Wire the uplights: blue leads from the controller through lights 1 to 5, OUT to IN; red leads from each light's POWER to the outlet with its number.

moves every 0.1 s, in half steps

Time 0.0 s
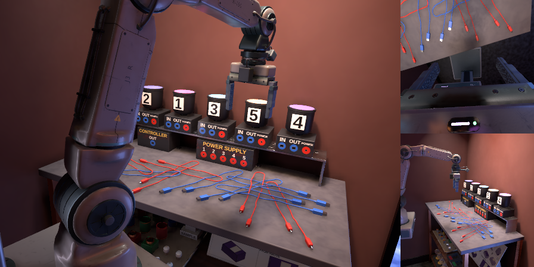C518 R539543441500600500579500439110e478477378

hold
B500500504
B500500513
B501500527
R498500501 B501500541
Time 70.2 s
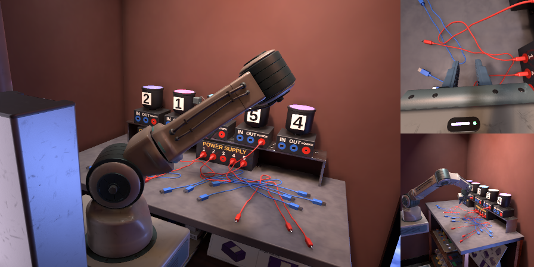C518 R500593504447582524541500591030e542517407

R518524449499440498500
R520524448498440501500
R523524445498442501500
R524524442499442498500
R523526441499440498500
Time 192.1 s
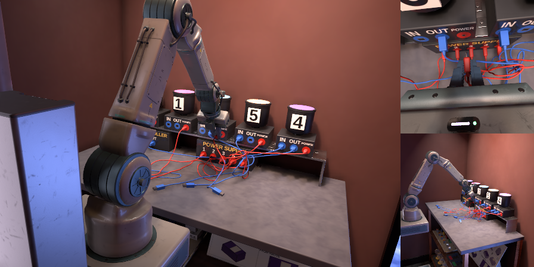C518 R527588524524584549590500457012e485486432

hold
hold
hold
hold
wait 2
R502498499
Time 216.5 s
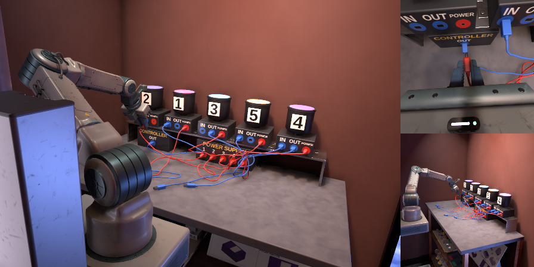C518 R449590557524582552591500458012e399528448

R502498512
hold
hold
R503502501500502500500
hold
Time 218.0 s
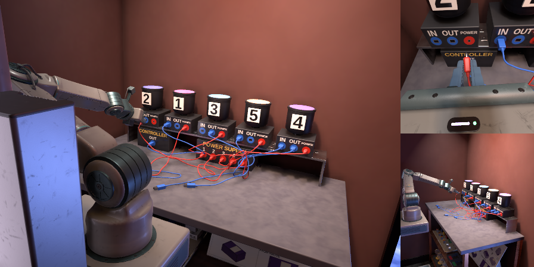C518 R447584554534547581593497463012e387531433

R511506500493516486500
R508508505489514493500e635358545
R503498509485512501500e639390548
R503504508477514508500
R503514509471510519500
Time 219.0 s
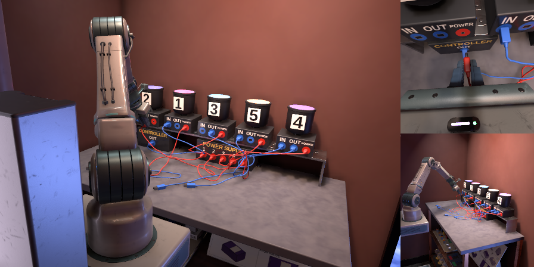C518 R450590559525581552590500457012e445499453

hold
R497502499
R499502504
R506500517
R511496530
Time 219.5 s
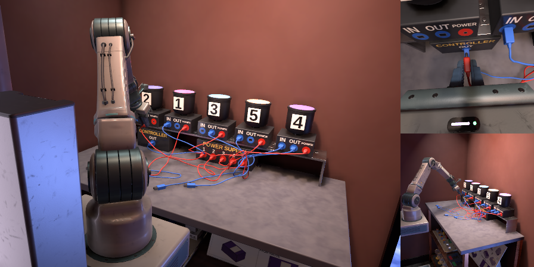C518 R450590560524582552590500457012e445500454

R512496534
R513498531
R512500528502500499500
R513500523
R508500516
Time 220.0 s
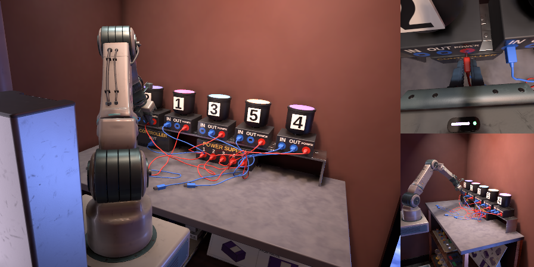C518 R453590569525582552590500457012e448504459

R506500511
R507498512
R504498511502500499500
hold
hold
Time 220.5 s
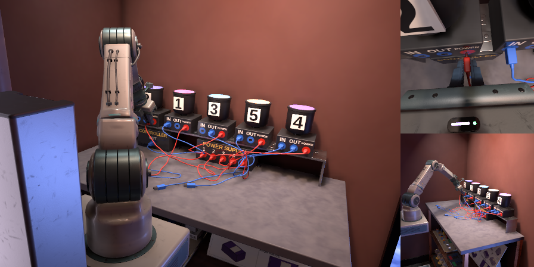C518 R453590569525582551590499457012e448505460

R502500506
R501500502
R501498502
R503496503
R503494503
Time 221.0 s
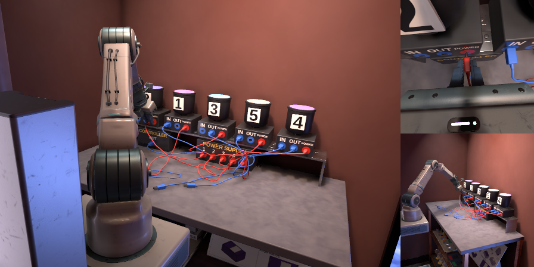C518 R453590569525582552590500457012e448504460

R505494502
R507498502
R500506500
R500508500
R498512501
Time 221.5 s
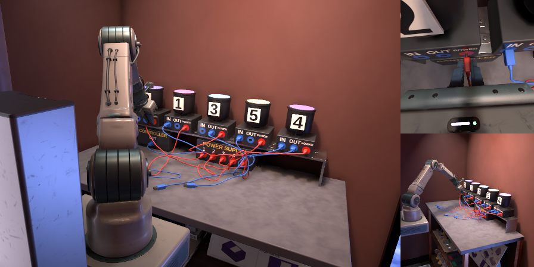C518 R454589569525581553590500457012e448504459

R496510501
R492510503
R491508503
R491504503
R492502503
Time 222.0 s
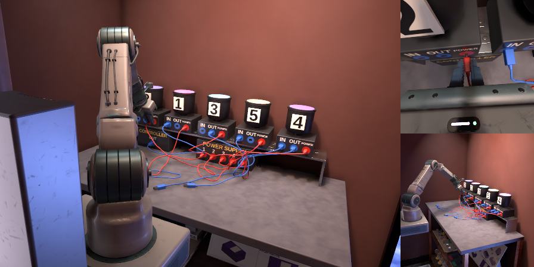C518 R454589569526581552590499456012e447505459

R494500502
R494502502
R496504501
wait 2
R499504503
R501502504
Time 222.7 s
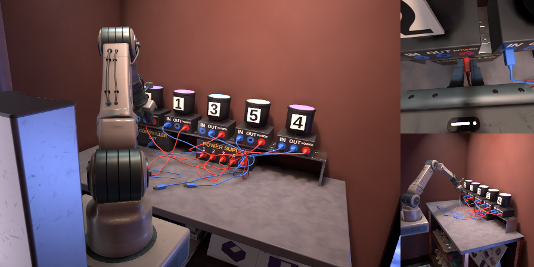C518 R454589569526581552590500457012e448505459

R503502508
R503502509
hold
hold
R504504511
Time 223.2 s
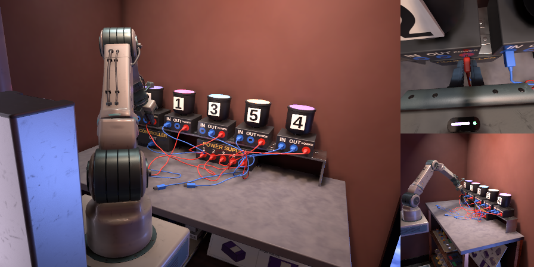C518 R454589569525582552590500457012e448505460

R506504517504500499500
R507504519506500498500
R507504519
R507504519501500502500
R507502519497500503500
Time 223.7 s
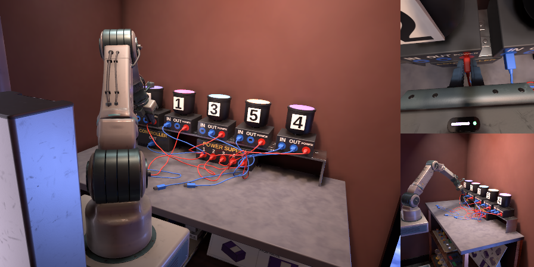C518 R455589570525582552590499457012e449506461

hold
hold
R507502519503500501500
hold
hold
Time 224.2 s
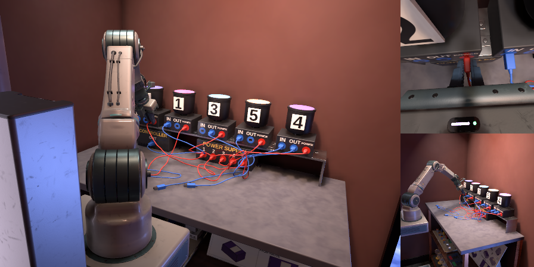C518 R455589570524583550590499457012e450506462

R503504509506500500500
R501504502
R499504498504500499500
R499502496
R499502496
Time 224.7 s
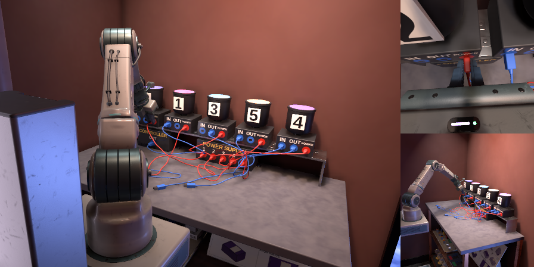C518 R455589570525581553590500457012e449505460

R499502496
hold
R499502496
R497502497498500501518
hold
hold
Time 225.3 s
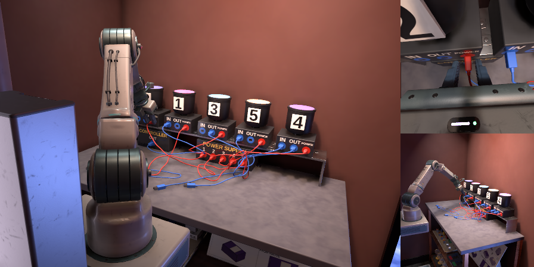C518 R454590570525582552590500457030e448505460

R502500499
R501496497
R495480485500498500500
R487462471500492500500
R473456455500476500500
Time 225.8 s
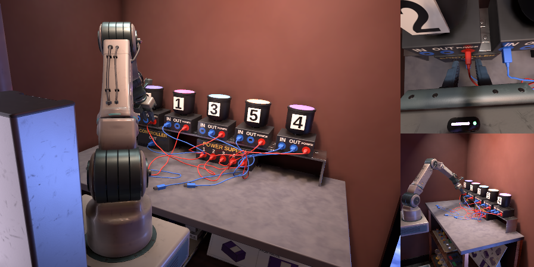C518 R452584566522582553592500462030e449501457

R463466445500460500500
R458486443500450500500
R455504446500444500500
R458516454498442501500
R461522457498442501500
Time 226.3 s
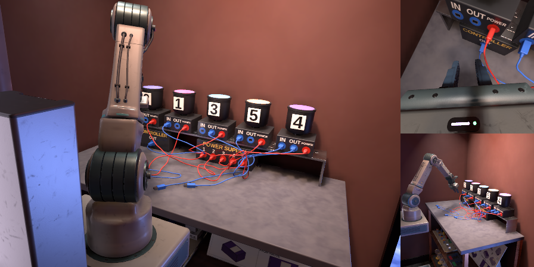C518 R440584551495582557599499510030e460491445

R464526460499442503500
R465526462501442502500
R467524463501442502500
R467524463498442501500
R467524463498442501500
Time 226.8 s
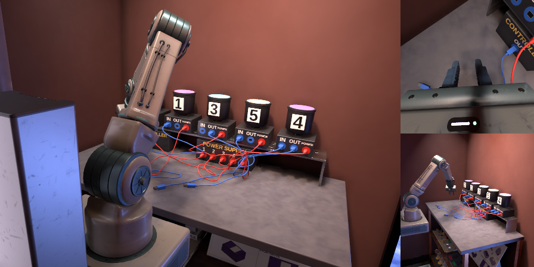C518 R431591541466582546580499561030e484495448

R469526462501442502500
R470524460501442502500
R470524460501442502500
R468526458500442500500e564578536
R469530456498442501500e550578537
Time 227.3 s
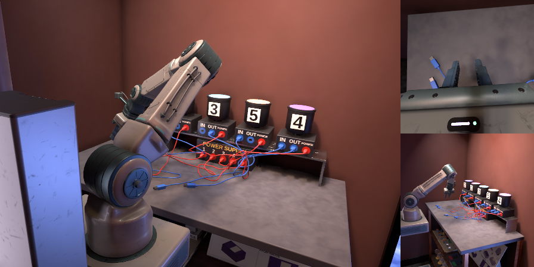C518 R422598529447582521536500593030e505512456

R470530453498444501500e532572535
R466532448500444500500
R462536443500446500500
R462538443500450500500
R464536447500464500500
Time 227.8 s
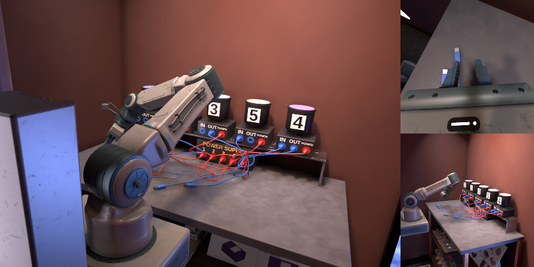C518 R413607515443582493487500599030e509529465

R469530456500478500500
R482516475
R495506491
hold
hold
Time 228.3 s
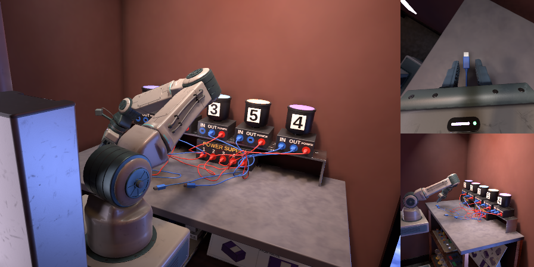C518 R409611510444582489481500598030e508531467

R496522495500506500500
R490546491500510500500
R490556491500508500500
R494548496
R499530498
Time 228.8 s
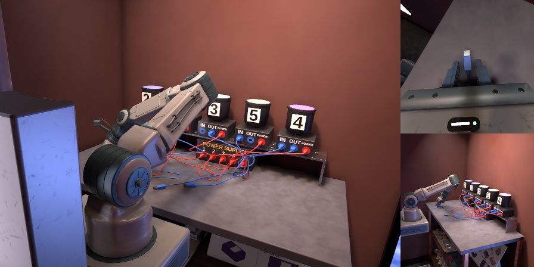C518 R408622509443582492486500599030e506534469

R499514498
hold
hold
R500500500500500500470
hold
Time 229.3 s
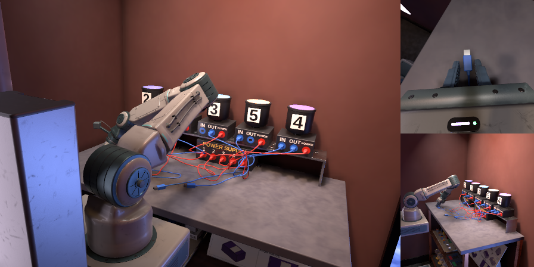C518 R407623509443582492486500599015e506535470

hold
hold
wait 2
R508478504500502500500
R515454507500508500500
R519440518500522500500
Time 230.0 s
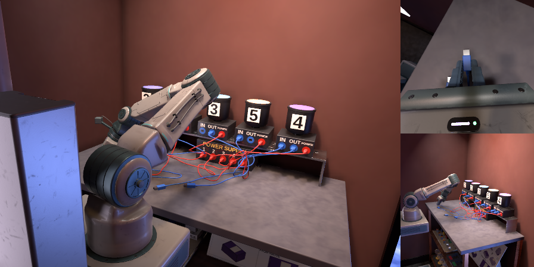C518 R409617510443582495491500600015e507532468

R518438532500540500500
R516448543500550500500
R513460548500554500500
R511468549500554500500
R511474549500554500500
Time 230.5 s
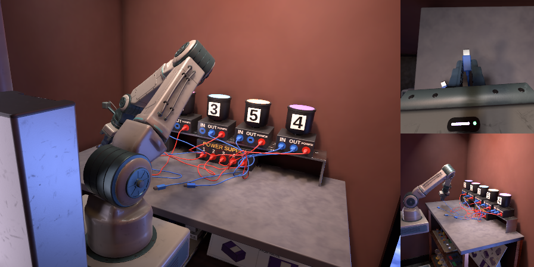C518 R413605522447582522538500592015e501512459

R511480547500556500500
R511484547500556500500
R510484545500556500500
R512484545499556498500
R514486544499556498500
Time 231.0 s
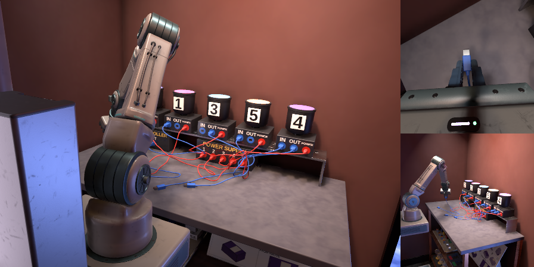C518 R417600535465582545580500560015e476497452

R514486544499556498500
R514484544501556497500
R513484542501556497500
R514484544499556498500
R516486545499556498500e404520494
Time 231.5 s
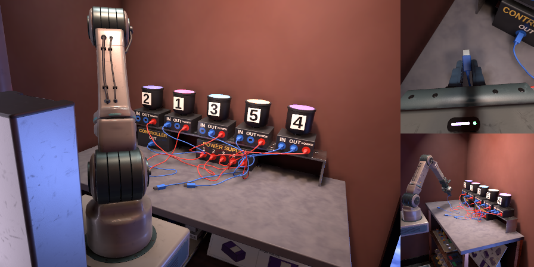C518 R420595547493582557599501512015e446494446

R517488547499556498500
R518486549501556497500
R520484555501554497500
R521484558501550497500
R523490558500536500500
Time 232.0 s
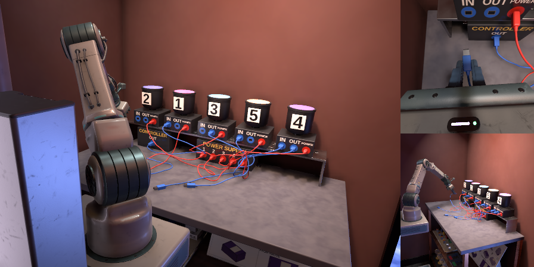C518 R425591562521582554593500464015e427504451

R521494552500522500500
R518498532500512500500
hold
hold
R499498498
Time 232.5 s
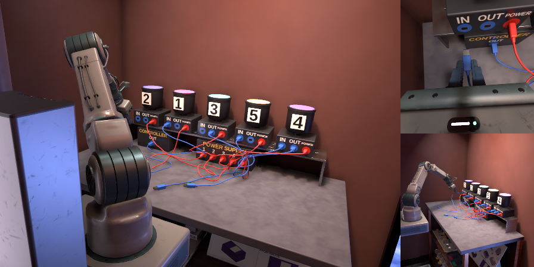C518 R428590567525582552590500457015e426510456

hold
R501498502
R508496516
R515494531
R517496536
R515498531
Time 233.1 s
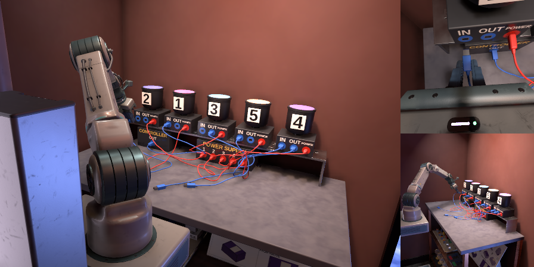C518 R430589572525582551590500457015e429513460

R513498525
R512500521
R512500521
R507500519
R507500512502498499500
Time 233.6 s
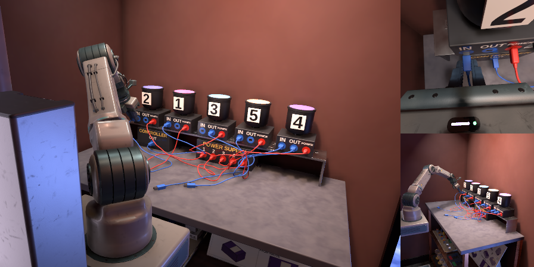C518 R433589578525582551590500457015e431518464

hold
hold
R505500513
R506500517504500499500
R507500521506500498500
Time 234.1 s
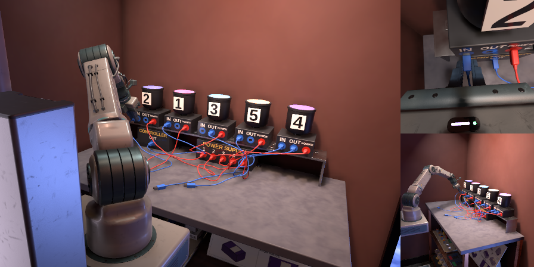C518 R433589578525582551590500457015e431518465

R509500524508498497500
R508500523502498499500
R506498517499498503500
R506498517499500503500
hold
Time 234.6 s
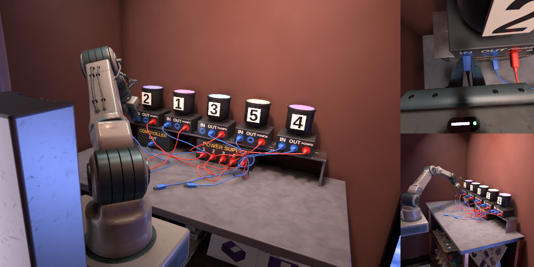C518 R434589579524584549590499457015e433520467

hold
R503500509506500500500
R501500502508500499500
R499500498
R499498496
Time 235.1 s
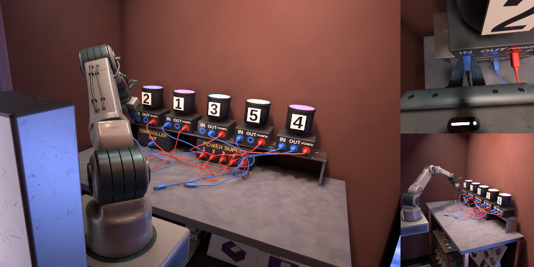C518 R434589579524582552590500457015e432518465

hold
R499498496499500498500
hold
R499498496
R499498496500500500515
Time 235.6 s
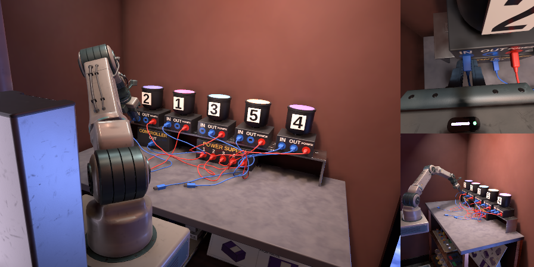C518 R434589579525582552590500457015e432518465

hold
hold
hold
R499498498
R495480487500498500500
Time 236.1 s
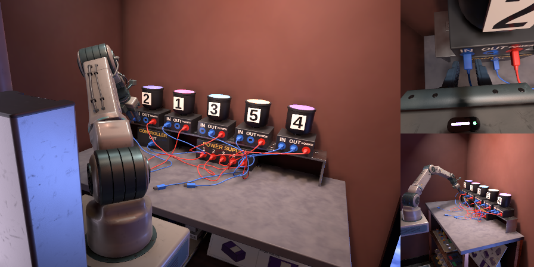C518 R433589579525582552590500457030e431518464

R491460469500494500500
R485456446500480500500
R479466429500464500500
R483486423498454501500
R489508423498448501500
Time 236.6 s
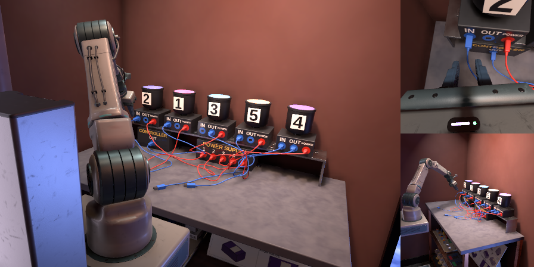C518 R429581564511582556598500481030e437500451

R492524431498444501500
R491528435498442501500
R493530439498442501500
R496530442499444503500
R494528443501444502500
